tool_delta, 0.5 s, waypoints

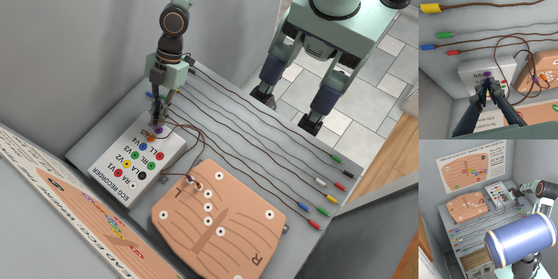R -187 735 378, -29 82 -50, 87 0 -49, 10. Base. Camera 828, -5 92 39, 100 5 0

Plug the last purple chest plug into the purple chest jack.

R508500510500500500490 B500500500
